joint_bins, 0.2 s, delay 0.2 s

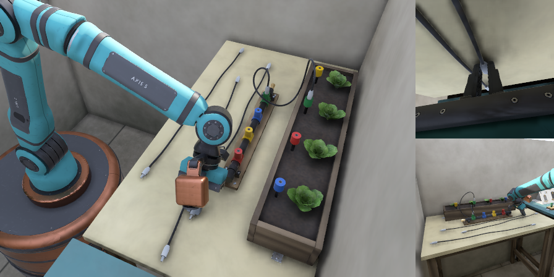R joints 8 11 103 -35 71 105, 711 -218 16, -10 -53 -84, 98 -18 -1, 12. Camera 843 -642 762, -15 66 -74, 97 23 0

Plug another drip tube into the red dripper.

128 126 126 132 126 127 0
